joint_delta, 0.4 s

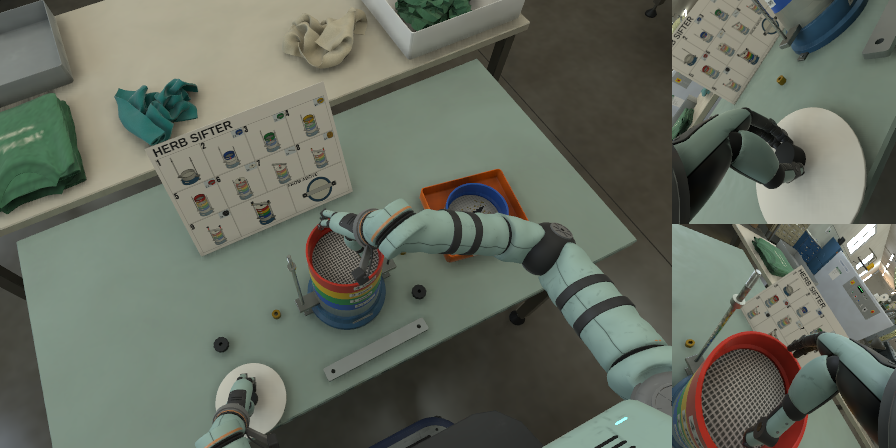R joints 72 27 -44 98 78 -111 82, 537 1 265, 1 -1 -100, 94 35 0, 81, tips 13 -18 99, 18 96 100, 3 97 101. L joints 23 74 -51 119 42 -46 60, 405 287 28, 0 0 -100, -94 35 0, 23, tips 14 -22 104, 18 -57 105, 4 -59 105. Torso joints 256. Base. Camera 194 154 1062, 43 -18 -89, -43 -90 -3

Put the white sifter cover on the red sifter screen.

R499500500501500500500500t500500500i500500500m500500500 L515535514540540475518484t503470487i498520493m500512496 B500500500
